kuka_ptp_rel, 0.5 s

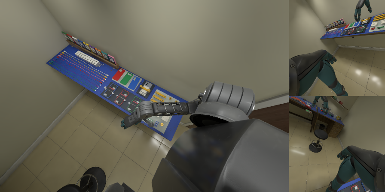R joints -19 23 -27 134 22 -71 -17, 298 -69 216, 0 0 -100, 60 80 0, 96, tips 15 -12 123, 21 106 124, 4 106 125, -13 107 122. L joints 30 114 -87 130 -6 4 69, 252 415 242, 0 0 -100, -82 57 0, 96, tips 15 12 123, 21 -106 124, 4 -106 125, -13 -107 122. Torso joints 624. Base. Head -59 68. Camera 190 -49 905, 20 -33 -92, -85 -52 0

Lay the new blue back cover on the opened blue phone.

R: PTP_REL {A1 -0.04, A2 0.11, A3 0.11, A4 0.05, A5 0.10, A6 -0.01, A7 -0.03}
L: PTP_REL {A1 0.11, A2 -0.11, A3 -0.17, A4 0.14, A5 0.00, A6 -0.21, A7 -0.06}
SET_base({forward 33.5, left 0.0, turn_left -5.66})
